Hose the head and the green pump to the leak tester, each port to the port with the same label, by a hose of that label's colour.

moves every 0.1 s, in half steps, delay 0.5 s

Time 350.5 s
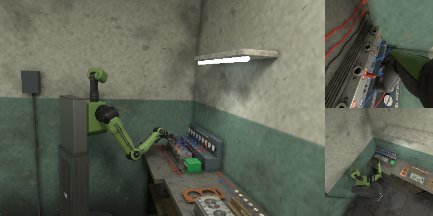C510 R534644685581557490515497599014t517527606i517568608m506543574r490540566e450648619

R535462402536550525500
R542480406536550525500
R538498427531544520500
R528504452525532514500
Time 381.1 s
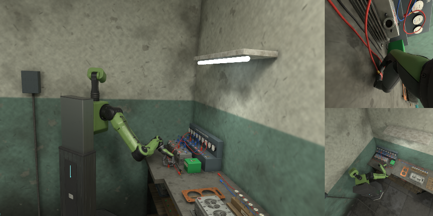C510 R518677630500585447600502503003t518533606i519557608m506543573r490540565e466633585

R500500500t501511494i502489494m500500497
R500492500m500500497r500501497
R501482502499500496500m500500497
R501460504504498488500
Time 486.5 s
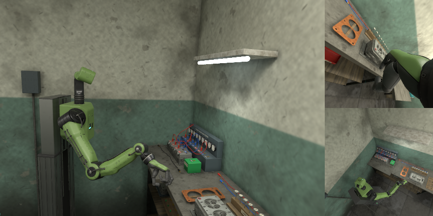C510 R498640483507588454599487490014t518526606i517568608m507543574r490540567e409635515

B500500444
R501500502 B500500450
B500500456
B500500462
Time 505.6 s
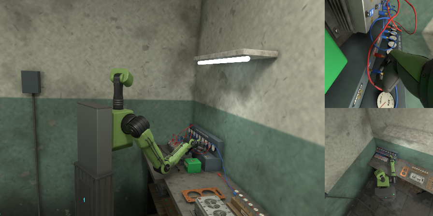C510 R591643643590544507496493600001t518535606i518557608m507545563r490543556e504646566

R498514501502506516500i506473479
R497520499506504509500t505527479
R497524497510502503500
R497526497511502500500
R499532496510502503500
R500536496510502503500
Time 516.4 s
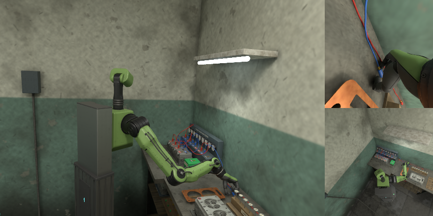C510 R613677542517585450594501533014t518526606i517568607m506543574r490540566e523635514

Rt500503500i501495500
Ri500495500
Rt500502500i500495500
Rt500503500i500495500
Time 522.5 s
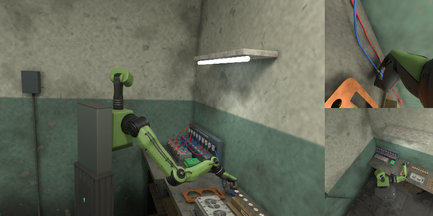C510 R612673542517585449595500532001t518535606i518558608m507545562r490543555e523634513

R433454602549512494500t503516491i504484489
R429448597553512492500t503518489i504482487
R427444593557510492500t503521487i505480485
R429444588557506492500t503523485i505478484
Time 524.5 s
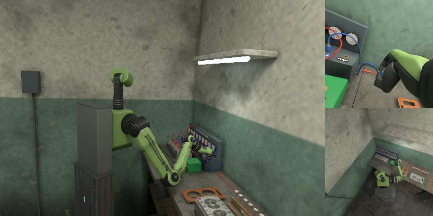C510 R582644593524594524597474503002t518535606i518557608m507546562r490544555e515644526

B500500525
hold
R500500496
hold
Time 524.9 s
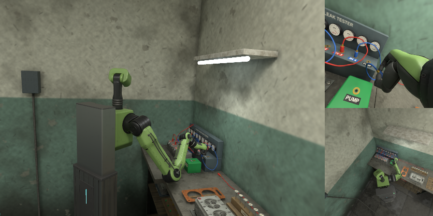C510 R573644618520594527595475518002t518535606i518557608m507546562r490544555e518644541

hold
R499498503
hold
hold
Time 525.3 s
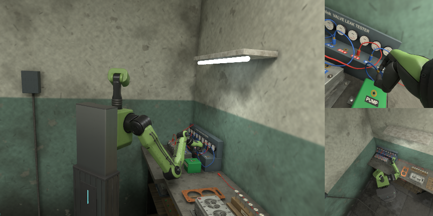C510 R570644624519594528594474522002t518535606i518557608m507546562r490544555e519644544

R497500503503500501500
R481498518513502506500
R463498538526502511500
R445496563542504518500
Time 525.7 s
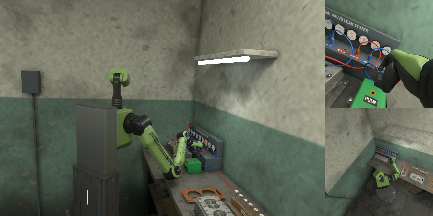C510 R571644624519594528594474522002t518535606i518557608m507546562r490544555e519644544

R439496580555504524500
R452500596562504525500
R468506605562504525500t502512494i503487491r500499500
R473502605562504525500t502515493i503485490
R468500594558504527500t502517491i504483488
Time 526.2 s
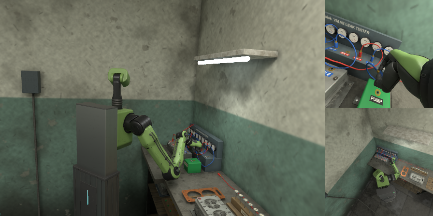C510 R566643629515591539596477518002t518535606i518557608m507546562r490544555e514647548

R475514562540502519500t502520489i504481486
R486530529521500511500t503522487i505479484
R494528507t503524485i505477482
R498514501t502520488i504480485
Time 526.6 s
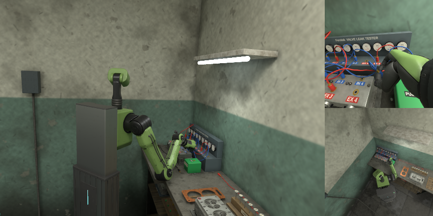C510 R556643650502569573599489507002t518534606i518557608m507546562r490543556e502653557

Rt502516491i504484488m500500499r500501499
Rt501511494i503487491
Rt500510495i502488492
R500500500
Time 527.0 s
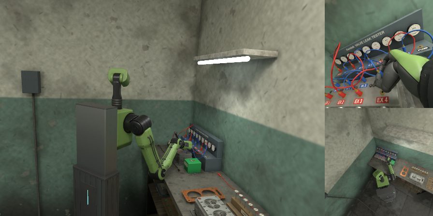C510 R552645662496549587600500505001t518535606i518557608m507546562r490543555e496655559

hold
hold
Rt504511495m500500501r500499501
hold
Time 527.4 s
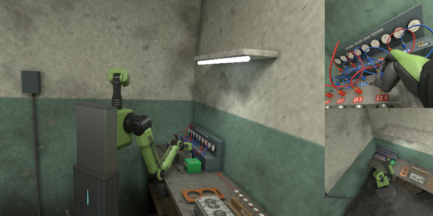C510 R552646662496548587600500505002t518534606i518557608m507546561r490544555e496655559

hold
Rt506511495
R501500504
R506500510504500500500i495489492
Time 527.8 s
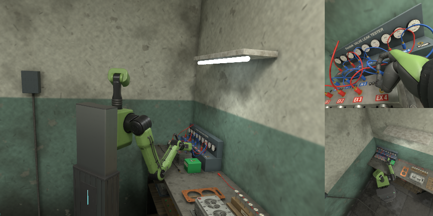C510 R552646662496548587600500505001t515535606i526555607m507546561r490544555e496655559

R513500521511502500500
R518500529518502502500
R519502531518502502500i501490494
R514504525513500501500
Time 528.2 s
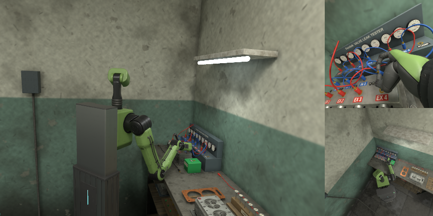C510 R552646662496548587600500505001t517535606i527555607m507546562r490543556e496655559

R508504514508500499500
R505502507
Rt498513493i502489494
hold
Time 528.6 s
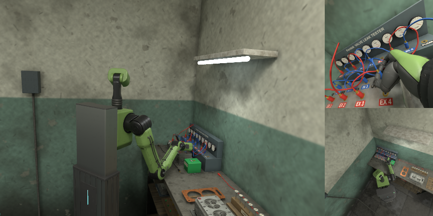C510 R555646667496541591600500504002t521534607i519557607m507546562r490543556e496654562

hold
hold
hold
hold
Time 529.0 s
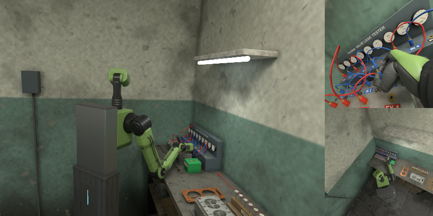C510 R556647669496536593600500504002t521534607i519557607m507546562r490543556e497653563

hold
hold
R508504499493500498500
R514508499484500498500
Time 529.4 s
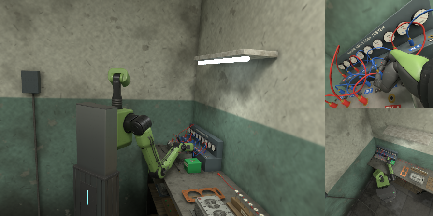C510 R556647669496536593600500504002t519534607i518557608m507546562r490543556e497653563

R518508497480500497500
R516508498481500497500
R510508498488500496500
R504510499
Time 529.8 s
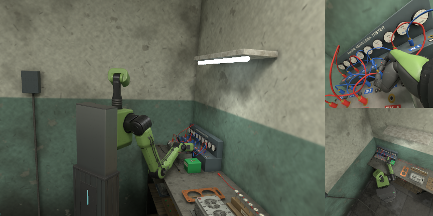C510 R556647669496536593600500504002t519534606i518557608m507546562r490543556e497653564

R500508500498500501500
R500506500
hold
Rt500514492i503487492
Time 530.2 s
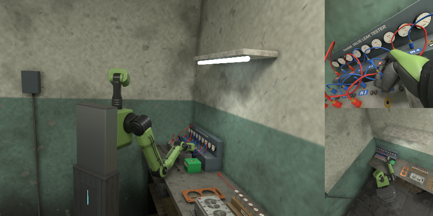C510 R560649669497548588600498504002t519534606i518557608m507546562r490543556e500652566

Rt500517491i503485491
Rt501519489i504482489
Rt501522487i504480487
Rt502524484i505478484
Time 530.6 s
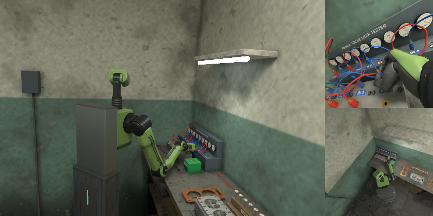C510 R560650669497549587600498504002t519534606i519557608m507546562r490543556e500652566

Rt502526482i505476482
R496502500
R493502498
R492502497i505476482
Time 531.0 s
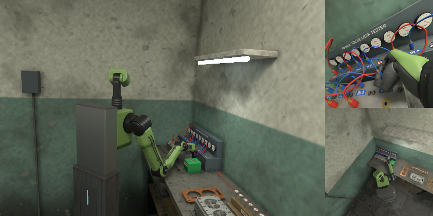C510 R560650669497549587600498504002t519535606i518557608m507546562r490543556e500652566

R494504496
R493504494500500500500
R493504494
R493504492
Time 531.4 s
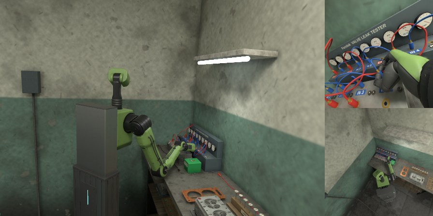C510 R560650669497549587600498504001t519535606i519557608m507546562r490543556e499652565

R495506493500500500500
R500506496
R503506497
hold
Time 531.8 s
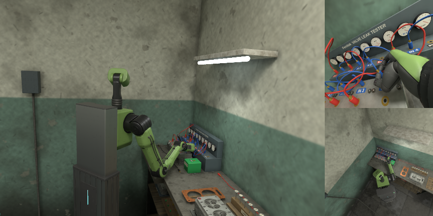C510 R558650668497549587600498505001t519535606i519557608m507546562r490543556e499652564

hold
R502506499
hold
hold
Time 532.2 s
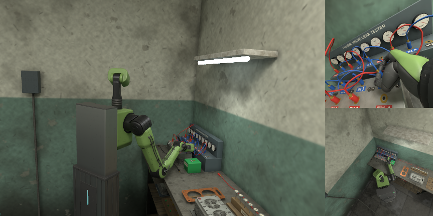C510 R558650667497549587600498505001t519535606i519557608m507546562r490543556e499653563

hold
R500500500
R500494500
R498484501
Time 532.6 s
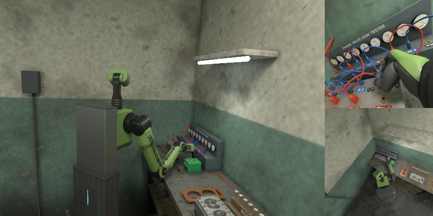C510 R558650667497549587600498505001t519535606i519557608m507546562r490543556e499653563

R498476501t502522485i505478484
R498480501502500499500t501518489i504482488m500500499r500501499
R500490500t501514492i503486491
Rt501513493i503487492
hold
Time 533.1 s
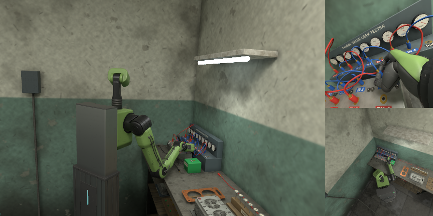C510 R558649667497549587600498505001t519535606i519557608m507546562r490543556e499653564

hold
R504510511508500499500
R510520520514498497500m500500501r500499501
R508520516512498497500
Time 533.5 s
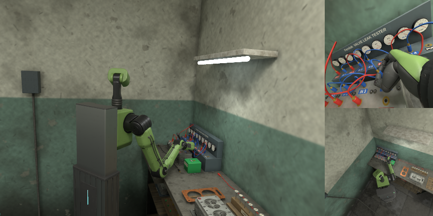C510 R558646667497549587600498504001t519535607i518557608m507546561r490544555e499652564

R504512505
R500506500
R499506498
hold
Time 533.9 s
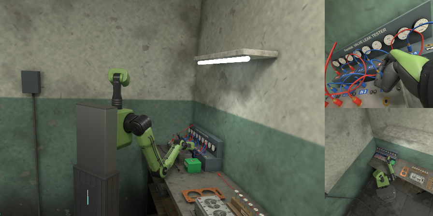C510 R559647668497546589600497504002t519535607i518557608m507546561r490544555e499652564

Rt501516491i503485491
Rt501519489i504482489
Rt501521487i504480487
Rt502523484i505478484
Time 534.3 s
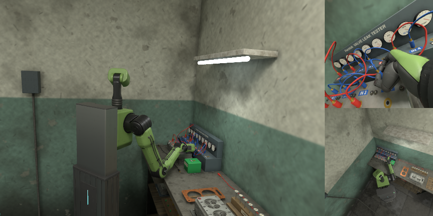C510 R559649670497542591600496505002t519535607i518557608m507546562r490543556e499653564

Rt502525482i505477482
Rt503526481i506476481
R497504497
R496504495
R495504493
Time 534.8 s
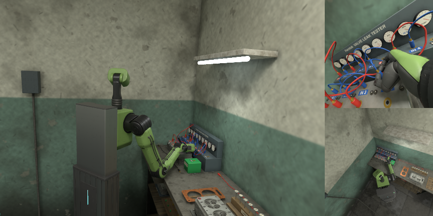C510 R559650669497542591600496505001t519535607i519557608m507546562r490543556e499653564

R495504493
R493500494t502523485i505478484
R493500494t501519489i504482488m500500499r500501499
R493502492t500516491i503484490
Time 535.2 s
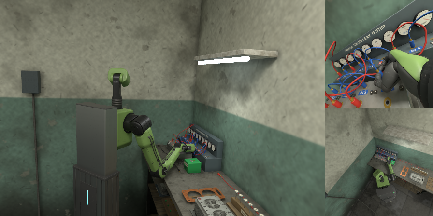C510 R559650669497542591600496505001t519535606i518557608m507546562r490543556e498653564

R494502491t502518489i504482488
R500504494t503521487i504479486m500500501
R506504498t504523484i505477483r500500501
Rt504525482i506476480
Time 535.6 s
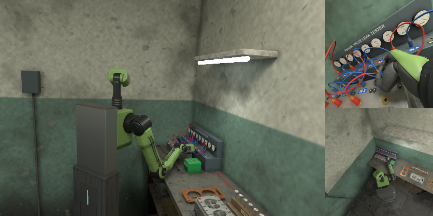C510 R558650668497542591600496505001t519536606i518558609m507546562r490543555e498653562

Rt504526481i506475480
hold
Rr500499500
hold
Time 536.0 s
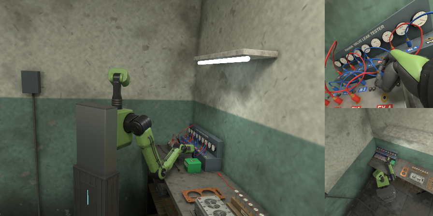C510 R558650667497542591600496505001t517535607i519558609m507546562r490544555e498654562

hold
hold
R501506497496500500500
R501510497493500498500
R500512496493498494500
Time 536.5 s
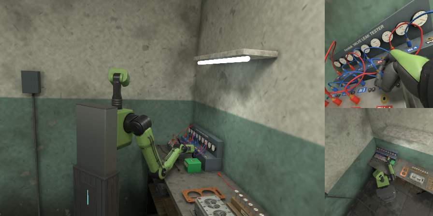C510 R558650667497542591600496505001t518535607i518558609m507546562r490543556e498653562

R500514494496496491500
R499514492497498497500
R500510494498502507500
R499508496498502505500
R497508499497500499500
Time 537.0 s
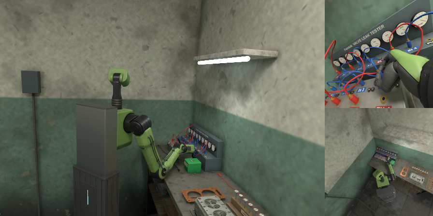C510 R558651667498544590600494506001t519535607i518558609m507546562r490543556e498653562

R498508501499498496500
hold
hold
hold
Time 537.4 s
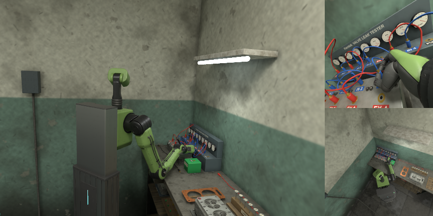C510 R558652666498545589600494506001t519535607i518558609m507546562r490543556e498654561

hold
hold
R500502500498502505500t502525483i506476482m500499501r500500501
R500498500497504510500t500514491i503487490m500499504r500499504
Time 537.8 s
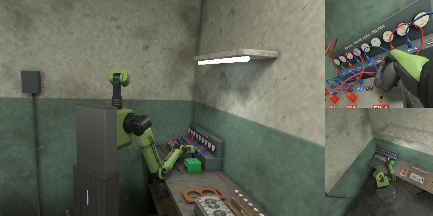C510 R558652667498545589599492507001t519535607i518558609m507546562r490543556e498654561

R500494496t499499499i500503497m500499506r500500507
R499490487t498491500i499510499m500498508r500498508
R500480474501502497500t499490501i499510499m500498505r500498506
R499470466501502497500t499492501m500500505
R498462462494500491500t500498499i500502500
R495458461488498485500t500500499r500500501
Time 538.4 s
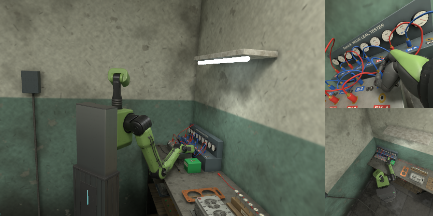C510 R558652667497546589600496505002t518535606i518559608m507544566r490542560e498653562

R486468460474490474500
R477484464466484462500t500501500
R472498468459478456500
R472510472457478457500
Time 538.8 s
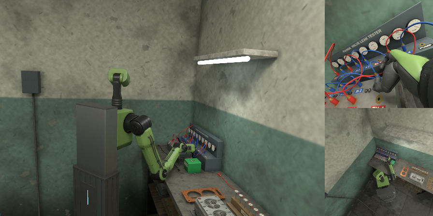C510 R558646660500546589600493504015t517525607i517568607m507543573r490540566e500654556

R473514474457476457500
R471516475459474456500
R466514475459472456500
R463512476462472457500
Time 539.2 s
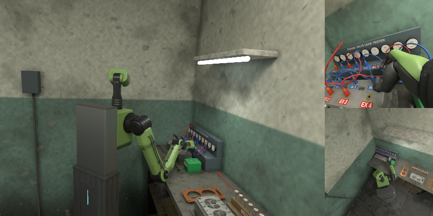C510 R555643652505564577594472517014t517526606i517568607m507544574r490540566e501654551

R458504480465470456500
R455496485466470453500
R466494501466470453500
R483496517466470453500
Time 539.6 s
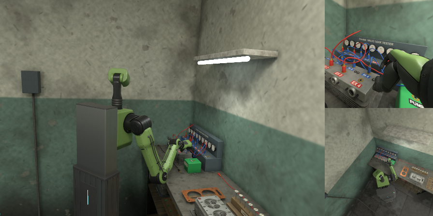C510 R549646646516581556577454544014t517526606i517568607m507544574r490540566e498655548

R500500532465472454500
R509502539463472455500
R515504544463472455500
R518504545463472455500
